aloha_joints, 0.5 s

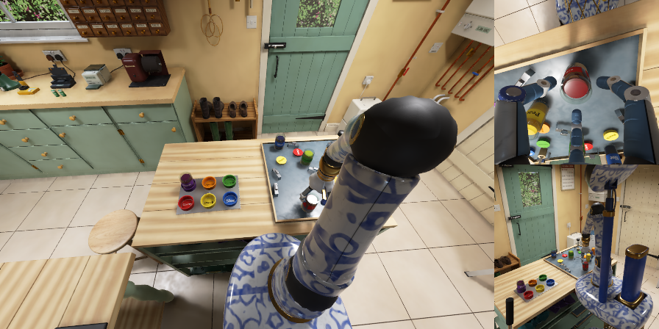R joints 24 14 -4 131 1 35 -74, 356 -155 107, 0 -1 -100, 70 71 0, 69, tips 0 -43 146, 37 21 147, -37 21 146. Torso joints 582. Base. Head -4 50. Camera 17 145 742, 64 -5 -77, -8 -100 0
[0.416, 0.239, -0.069, 2.282, 0.019, 0.614, -1.287, 0.49, 0.000, -0.043, 0.146, 0.037, 0.021, 0.147, -0.037, 0.021, 0.146, 0.582, 0.000, 0.000, 0.000, -0.077, 0.871]

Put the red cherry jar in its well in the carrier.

[0.423, 0.330, -0.062, 2.303, 0.031, 0.501, -1.296, 0.26, 0.000, -0.032, 0.146, 0.026, 0.015, 0.146, -0.027, 0.015, 0.146, 0.582, 0.000, 0.000, 0.000, -0.076, 0.871]
